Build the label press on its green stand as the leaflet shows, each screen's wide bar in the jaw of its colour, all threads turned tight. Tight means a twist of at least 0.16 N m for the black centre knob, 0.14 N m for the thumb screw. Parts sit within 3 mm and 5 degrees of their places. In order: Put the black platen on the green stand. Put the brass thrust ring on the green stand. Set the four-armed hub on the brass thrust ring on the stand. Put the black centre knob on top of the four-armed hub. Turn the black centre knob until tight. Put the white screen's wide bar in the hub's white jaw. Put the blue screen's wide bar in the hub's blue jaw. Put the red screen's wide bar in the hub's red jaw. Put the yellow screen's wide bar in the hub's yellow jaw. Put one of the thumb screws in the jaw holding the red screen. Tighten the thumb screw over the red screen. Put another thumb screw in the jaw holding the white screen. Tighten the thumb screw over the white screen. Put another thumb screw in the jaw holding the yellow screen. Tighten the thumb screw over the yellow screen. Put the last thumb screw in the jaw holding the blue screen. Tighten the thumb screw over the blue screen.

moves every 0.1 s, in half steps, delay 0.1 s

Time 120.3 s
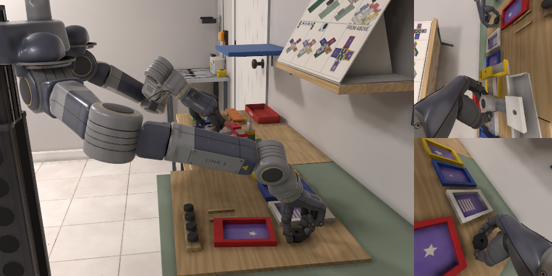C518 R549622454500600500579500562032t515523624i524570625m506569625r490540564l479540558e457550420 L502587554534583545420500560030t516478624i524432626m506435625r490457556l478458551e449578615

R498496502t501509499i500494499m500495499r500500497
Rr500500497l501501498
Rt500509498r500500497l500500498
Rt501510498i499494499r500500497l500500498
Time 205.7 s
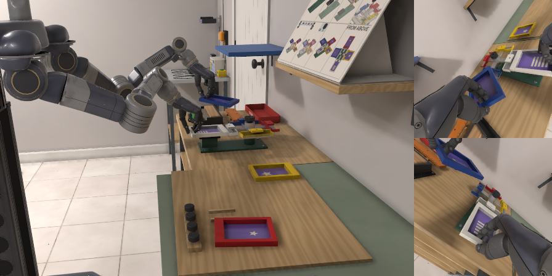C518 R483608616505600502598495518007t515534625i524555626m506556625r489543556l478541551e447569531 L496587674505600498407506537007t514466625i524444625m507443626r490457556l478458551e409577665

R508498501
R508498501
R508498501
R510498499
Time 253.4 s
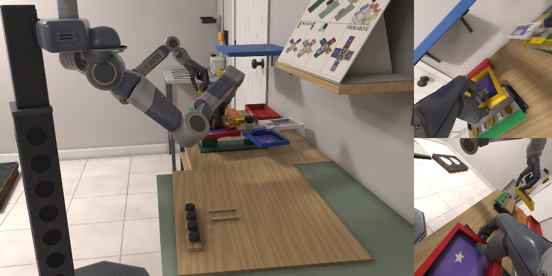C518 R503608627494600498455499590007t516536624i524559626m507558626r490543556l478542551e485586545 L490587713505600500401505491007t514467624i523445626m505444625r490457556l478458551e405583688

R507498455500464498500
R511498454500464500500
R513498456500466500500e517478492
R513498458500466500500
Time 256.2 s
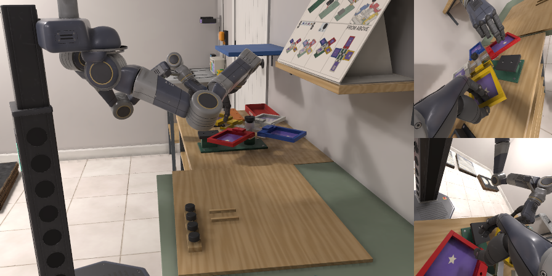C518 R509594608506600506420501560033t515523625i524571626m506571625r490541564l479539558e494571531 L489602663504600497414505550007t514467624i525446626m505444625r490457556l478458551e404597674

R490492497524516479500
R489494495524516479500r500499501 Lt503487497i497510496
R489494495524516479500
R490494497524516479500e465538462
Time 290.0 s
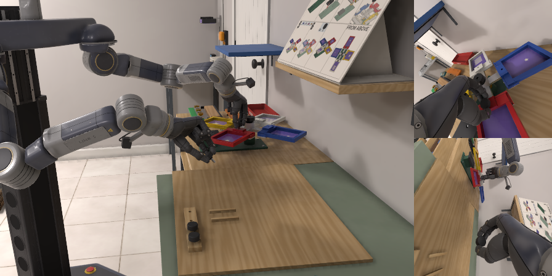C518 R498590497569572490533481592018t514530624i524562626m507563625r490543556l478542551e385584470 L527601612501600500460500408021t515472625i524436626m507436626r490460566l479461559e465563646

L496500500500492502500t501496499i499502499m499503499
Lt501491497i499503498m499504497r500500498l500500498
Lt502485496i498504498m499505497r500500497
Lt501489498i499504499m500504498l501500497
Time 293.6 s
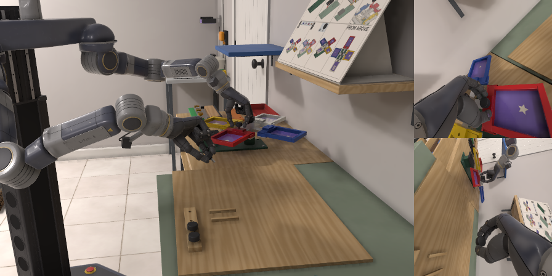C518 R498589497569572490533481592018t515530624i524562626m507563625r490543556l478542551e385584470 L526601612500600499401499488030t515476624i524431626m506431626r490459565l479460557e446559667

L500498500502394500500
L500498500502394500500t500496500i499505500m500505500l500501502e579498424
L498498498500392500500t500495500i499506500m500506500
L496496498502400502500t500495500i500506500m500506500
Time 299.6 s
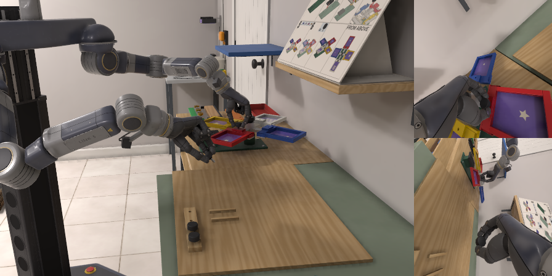C518 R498589497569572490533481592018t515529624i524562626m507563625r490543556l478542551e385584470 L527601612499600501401499512018t515471624i524438625m506438625r491459557l479460552e444554670

L498498500498580500500t501488497
L500498500498580500500
L500498500500582498500r500498499l500499500
L498498500500586498500e528516479
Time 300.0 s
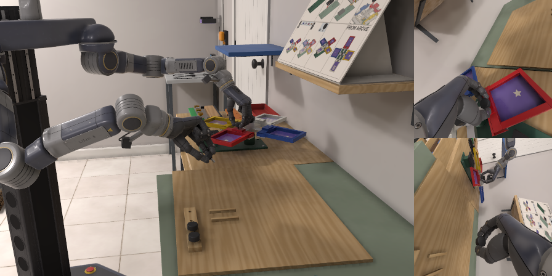C518 R498589497569572490533481592018t515529624i524562626m507563625r490543556l478542551e385584470 L527601612499600500425499566018t516471624i524438626m506438625r490458556l478459551e443557670

L498498500500590500500
L498498500500596500500
L498498500500604500500e577488438
L498498500500594500500t499492498i499504499m500503499
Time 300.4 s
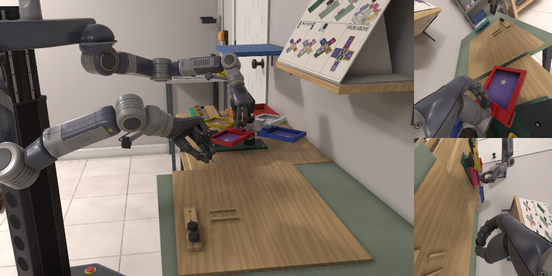C518 R498589497569572490533481592018t515529624i524562626m507563625r490543556l478542551e385584470 L527601612499600500486500599018t516471624i524438626m506438625r490457556l478458551e454557661

L498498498500554500500t500499500i500501500m500501500
L496498500500514500500t500501500i500499500m500499500
L494498501502488500500t500503500i500498500m500497500
L494498503502462500500t500504500i500497500m500496500e473504527
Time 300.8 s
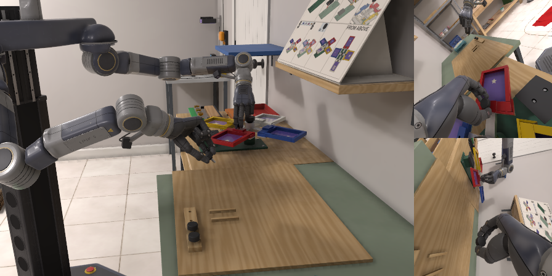C518 R498589497569572490533481592018t515529624i524562626m507563625r490543556l478542551e385584470 L527601612500600500505500600022t516473624i525436626m506436625r490457556l478458551e459556658

L496498500502428500500t500505500i500493500m500495500r500501501l500501501
L496498500500408500500t499502500i499495500r500500503l500500503e434510554
L496498498500404500500r500501504l500501504
L496498498500408500500m500499500r500503505l501502506
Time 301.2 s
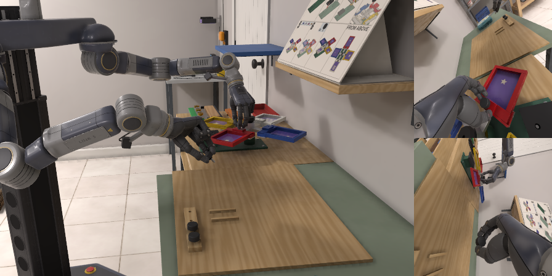C518 R498589497569572490533481592018t515529624i524562626m507563625r490543556l478542551e385584470 L527601613499600501447499585031t516476624i524430626m506431625r490457559l478458554e446557668

L498498496500412498500r500502506
L498498496498416500500l500500502
L498496498498418500500i500500499l500500502
Rt501514496i499491497 L498498500500420500500r500500502
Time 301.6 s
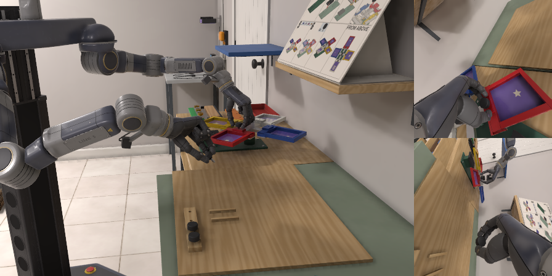C518 R498589497569572490533481592018t515529624i524562626m507563625r490543556l478542551e385584470 L527601612499600500407499537031t515476624i524430626m506431625r490459564l478460558e442553672

L498498498500418500500
L498498498500410500500l501501501
L500498498500400500500
L500498500502394500500e575502438
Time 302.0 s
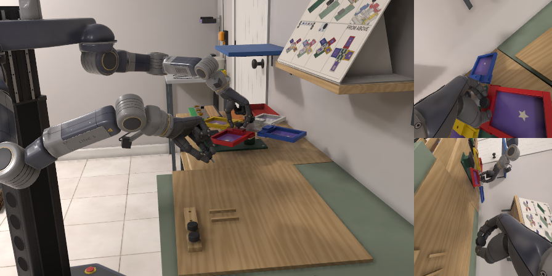C518 R498589497569572490533481592018t514529624i524562626m507563625r490543556l478542551e385584470 L527601612500600499404499472031t515476624i524430625m506431625r490460566l479461560e450553666

L498498500502394500500t500497500i500501500m500503500
L498496500502394500500t500495500i500504500m500505500e574508416
L498498498500396502500m500505500
L496498498500428502500t500496500i500504500m500505500e543506438
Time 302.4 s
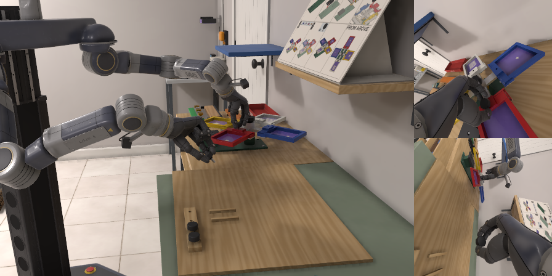C518 R498589497569572490533481592018t514529624i524562626m507563625r490543556l478542551e385584470 L527601612501600499452500412024t515473624i524433625m506435625r490460566l479461560e465555650

L494500499t500501500i500504500m500505500
Lm500501500
Li500504500m500500499
Rt503514496 L496500498500502500500t500496499i500501500m500504498
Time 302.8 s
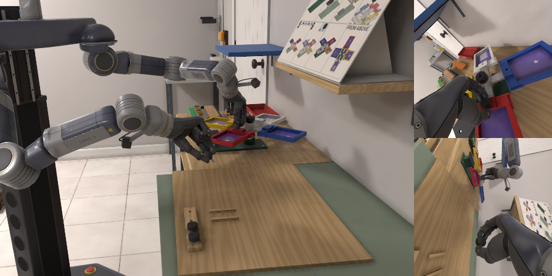C518 R498589498569572490533481592018t514529624i524562626m507563625r490543556l478542551e385584470 L527601612500600499463500407022t515473624i524436625m506436626r490460566l479461560e467554647

L498500498500536500500t500491498i499502499m500506498r500500498l500499498
L498500498500580500500t501487497i499504499m500508498r500500497l501500497e459490559
L496498500500602500500t500491498m500505499l501500497
L496498500500608500500t500490498m499505498r500500497l501500497e429492577
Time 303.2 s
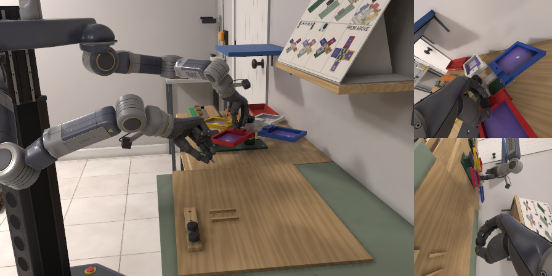C518 R498589497569572490533481592018t515529624i524562626m507563625r490543556l478542551e385584470 L527601612500600500424500435019t517471624i524436625m507438626r490460563l479461557e459553658

L496498500498608500500t499489497i499505498m499506497r500500497
L496498498498606500500t499488497m500507497l500500498e430496557
L498498498498596498500i499505498r500500497l500500498e449480541
L498498498498584498500l500500498
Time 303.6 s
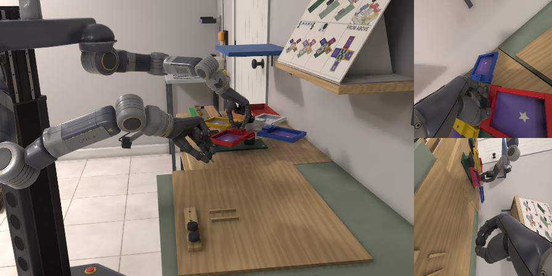C518 R498590497569572490533481592018t515529624i524562626m507563625r490543556l478542551e385584470 L527601612499600500400499507019t516471624i523437625m506438625r490460560l479461555e445551670

L498498500498578498500r500499497l500499498
L498498500500578498500
L498498500500578498500t499490497m500506498l500499498
L500498500500580500500t499488497m499507498r499499499
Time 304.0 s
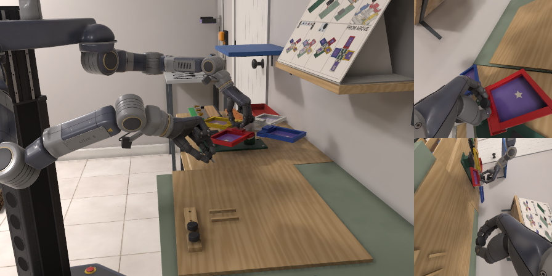C518 R498589497569572490533481592018t515529624i524562626m507563625r490543556l478542551e385584470 L527601612500600500420500560019t516471624i523437625m507438625r490459558l479460552e442554672

L500498500500588500500l500499499e539518471
L498498500500594500500r500499499l500499499
L498498500500600498500t498488497r500499499
L498498500500602498500t498490497i500504499m500506498e581484434
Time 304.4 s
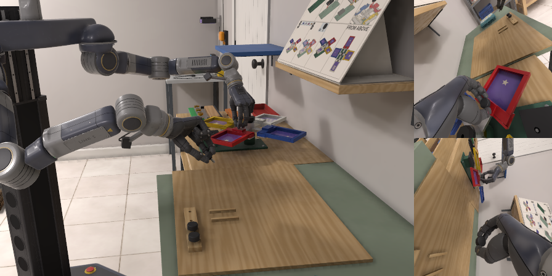C518 R498589497569572490533481592018t515529624i524562626m507563625r490543556l478542551e385584470 L527601612500600500476500597018t516470624i523436625m506438626r490458556l478458551e452557664

L498498498500574500500t499496499i500502500m500502499
L498498500502534500500t500501500i500499500m500499500r500501501l500500501
L496498500502500500500t500502500i500498500m500498500
L496498500502476500500t500503500i500497500m500497500
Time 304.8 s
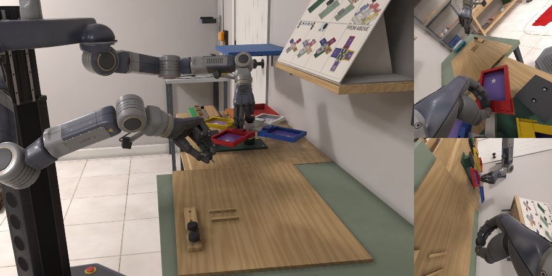C518 R498590497569572490533481592018t515529624i524562626m507563625r490543556l478542551e385584470 L527601612500600500508500600022t516472624i524435625m506436626r490459557l478458551e459554657

L496498502500444502500t500504500i500496500m500496500
L496498502500414502500t500503500i500498500e438510554
L496498500500404500500m500496500r500500502l501501502
L494496499500406498500t499501500i500499500l501502503e447486543
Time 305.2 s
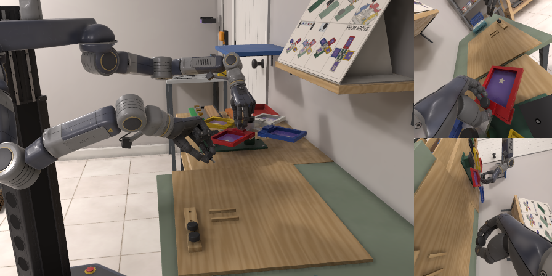C518 R498589497569572490533481592018t515529624i524562626m507563625r490543556l478542551e385584470 L527602613499600500454499589029t516475624i524432625m506432626r490459558l478459552e448556667

L496496497500412498500r500501506l500500503
L498498496500418500500t499500500l500500503
L498500496498420500500r500500504l500500503e495480507
L498498500500420500500r500500502
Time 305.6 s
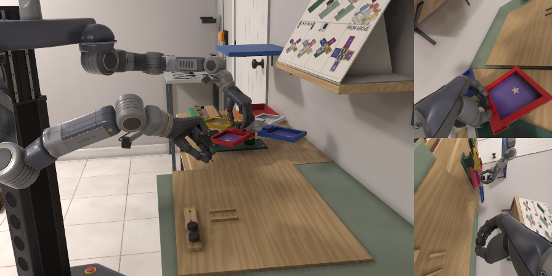C518 R498589497569572490533481592018t515529624i524562626m507563625r490543556l478542551e385584470 L527602612499600500411500545030t515476624i524431625m506430626r490460563l478460556e442551672

L498498500500420500500r500500502l500500502
L498498498500416500500r500500502
L498498498500406500500
L498498498500398500500l501501501e570496447
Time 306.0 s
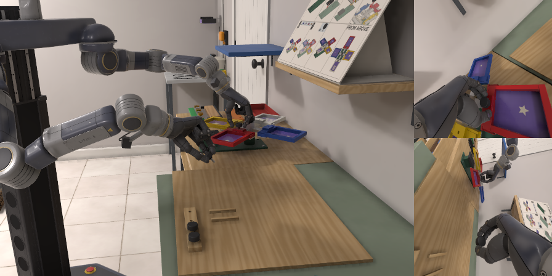C518 R498589497569572490533481592018t515529624i524562626m507563625r490543556l478542551e385584470 L527602612499600499401499483030t515476624i524431625m506430626r490460566l478460558e448550668

L500498500502394500500l501501501
L500496500502392500500t500495500i500504500m501506499l501501501
L498498498500394500500e570508417
L496498498500408502500t500495500i500504500m500506500
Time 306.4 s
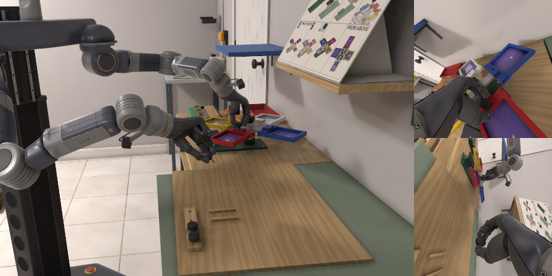C518 R498589497569572490533481592018t515529624i524562626m507563625r490543556l478542551e385584470 L527601612501600499442500418024t515473624i524434625m506434625r490460566l479461559e463550653

L496498498502446502500t500501500i500504500m500505500
Lt500501500i500504500m500505500
L496498500500498500500i500505500m500500499
Lt501494499i499501500m500502499
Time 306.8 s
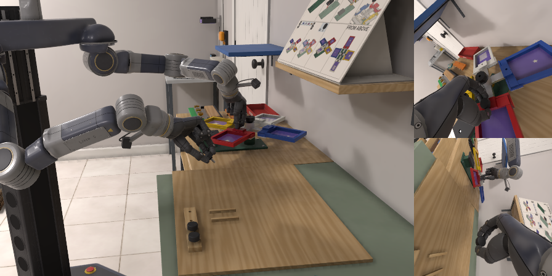C518 R498589497569572490533481592018t515529624i524562626m507563625r490543556l478542551e385584470 L527601612501600500463500407021t515474625i524437626m506437626r490460566l479461559e467551648

Lt501489498i499502499m500504498r500500497l500500498
Li499503498
L498500500500512500500t501488497i499506498m499506498r500500497l501500497
L498500500500554500500t502481494i499510497m499510496r500500497
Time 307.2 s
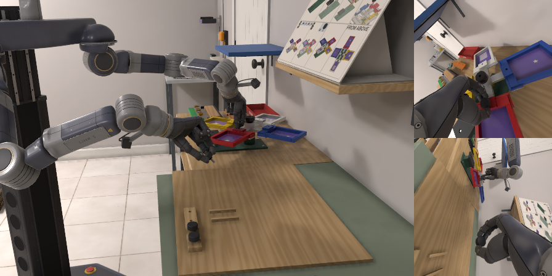C518 R498590497569572490533481592018t515529624i524562626m507563625r490543556l478542551e385584470 L527601612500600500460500408019t515471624i524437625m506438625r490460563l479461557e467551648

L498498500500592500500t502478493i498511497m499511496r500500497l501500498e450488569
L498498502500606500500t502476491i498512496m500512495r500500497l500500498
L498500500498606500500t502473489i498514495m500512494r500500497l500500498e428492573
L498500500498606500500t501471488m500513494l500500498
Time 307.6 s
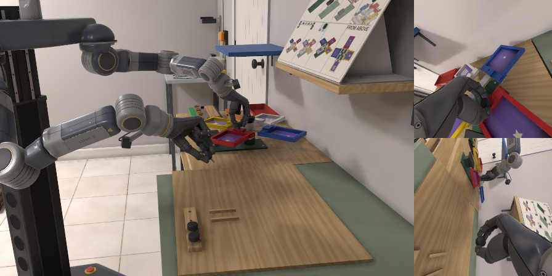C518 R497589497569572490533481592018t515529624i524562626m507563625r490543556l478542551e385584470 L527601612499600500409499459017t516470624i524437625m506439625r490460560l479461554e454549664

L498498498500602498500r500499497l500499498e438488550
L498498498498592498500l500499498e454486534
Rt504514496 L498498498498582500500
L498498498498578500500
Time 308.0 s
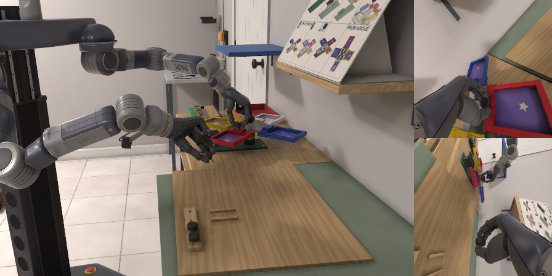C518 R498589497569572490533481592018t515529624i524562626m507563625r490543556l478542551e385584470 L527601612499600500404499526017t516470624i524438625m507439625r491459557l479460552e443547672

L498498498500578498500r499499499l500499499
L498498498500578498500e507528491
L498498496500582500500
Rt501514496 L498498496500590500500r500498499
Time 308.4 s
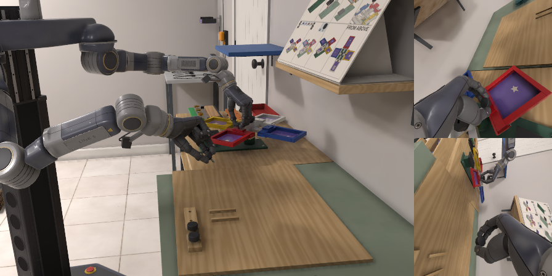C518 R498589497569572490533481592018t517529624i524562626m507563625r490543556l478542551e385584470 L527601612499600500434499575017t516470624i524438625m507439625r490458556l478459551e444553670

L498498496500596498500
L498498498500602498500
L496498497500594500500t500481494i498509497m499509496
L496498497500558500500t500496499i499502499m500502499r500501500
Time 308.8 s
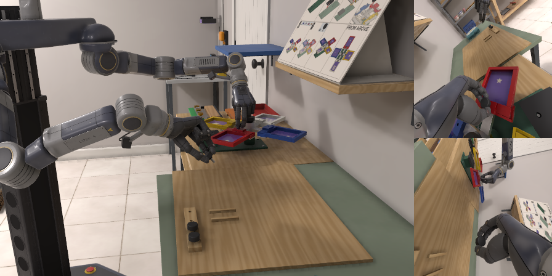C518 R498589497569572490533481592018t516529624i524562626m507563625r490543556l478542551e385584470 L527602612499600500499500600017t516470624i524438625m506439625r490457556l478459551e458555659

L496498498500518500500t500501500i500499500m500499500
L494498501502488500500t500502500i500497500m500497500
L494498503502464500500t500502500i500496500m500496500e473504527
L496498502502432500500t500504500i500495500m500494500r500500501l500500501
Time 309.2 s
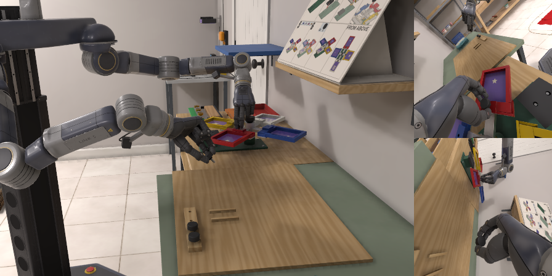C518 R498589497569572490533481592018t516529624i524562626m507563625r490543556l478542551e385584470 L527602612499600500496500600023t515474624i524435625m506436625r490458556l478459551e457555660

L496498502502410500500r500501504l500501503e436506554
L496498500500404498500t500502500r500501503
L496498498500408498500r500501506l501502505e452480538
L498498498498414500500m500499500l500500503
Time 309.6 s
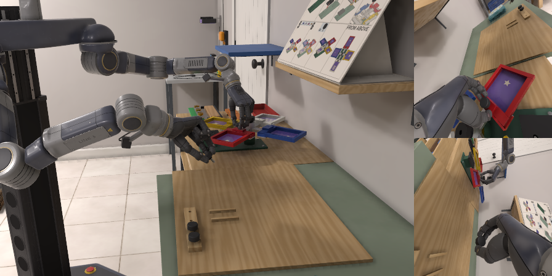C518 R498589497569572490533481592018t516529624i524562626m507563625r490543556l478542551e385584470 L527602612500600501434499575030t515476624i524431625m506431625r490459560l478460554e444555670

L498498498498420500500l500500503e486476514
L498498498500420500500r500500502l500500502
L498498498500420500500i499499500r500500502
L498496498500420500500r500500502l501500502
